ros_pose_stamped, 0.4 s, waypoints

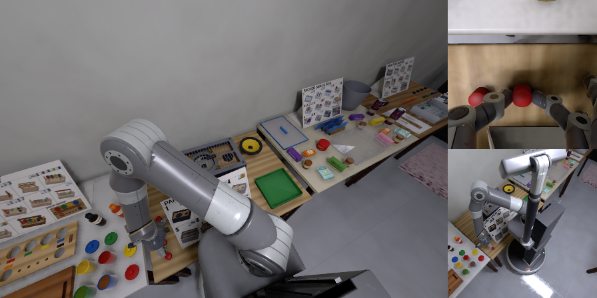R 261 366 29, -1 -1 -100, 100 5 -1, 24, tips 0 -25 176, 30 96 176, 0 22 178, -30 94 176. Base. Camera 13 132 939, 61 -21 -77, -32 -95 0
pose: {position: {x: 0.2610, y: 0.3660, z: 0.0286}, orientation: {x: -0.688, y: -0.726, z: 0.006, w: 0.001}}
gripper: {position: 0.0244}
thumb: {thumb_x: 0.0000, thumb_y: -0.0253, thumb_z: 0.1758}
index: {index_x: 0.0303, index_y: 0.0963, index_z: 0.1761}
middle: {middle_x: 0.0000, middle_y: 0.0224, middle_z: 0.1779}
ring: {ring_x: -0.0303, ring_y: 0.0942, ring_z: 0.1763}
base: {forward: 0.0000, left: 0.0000, turn_left: 0.000}

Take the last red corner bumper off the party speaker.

pose: {position: {x: 0.2625, y: 0.3664, z: 0.0255}, orientation: {x: -0.688, y: -0.726, z: 0.002, w: 0.000}}
gripper: {position: 0.0096}
thumb: {thumb_x: 0.0000, thumb_y: -0.0203, thumb_z: 0.1748}
index: {index_x: 0.0303, index_y: 0.0960, index_z: 0.1762}
middle: {middle_x: 0.0000, middle_y: 0.0144, middle_z: 0.1754}
ring: {ring_x: -0.0303, ring_y: 0.0951, ring_z: 0.1763}
